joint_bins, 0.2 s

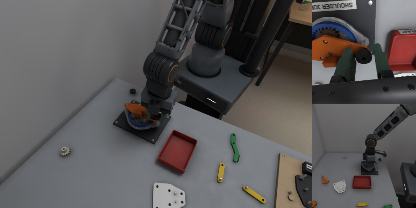R joints -6 18 121 0 41 166, 438 43 81, 0 0 -100, -34 94 0, 34. Torso joints 450. Base. Camera 758 279 566, -54 -41 -74, -65 76 5

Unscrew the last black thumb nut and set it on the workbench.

128 128 128 128 128 104 52 128 128 128 128
